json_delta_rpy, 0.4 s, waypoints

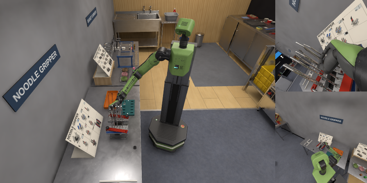R 578 -438 1004, 83 54 -15, 55 -84 1, 0, tips 19 38 106, 19 53 108, 7 45 64, -11 43 57. Base. Camera 1309 45 1973, -71 -26 -65, -33 95 -2

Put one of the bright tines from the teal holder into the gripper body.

{"arm": {"position": {"x": 0.8, "y": 0.3, "z": -4.5}, "rotation": {"roll": -0.3, "pitch": 0.6, "yaw": -0.5}, "thumb": {"thumb_x": 0.0, "thumb_y": 3.0, "thumb_z": -1.0}, "index": {"index_x": 0.4, "index_y": -4.4, "index_z": -2.5}, "middle": {"middle_x": 0.0, "middle_y": -0.4, "middle_z": 0.4}, "ring": {"ring_x": 0.0, "ring_y": 0.1, "ring_z": 0.0}}, "base": {"forward": -0.1, "left": 0.0, "turn_left": 0.0}}
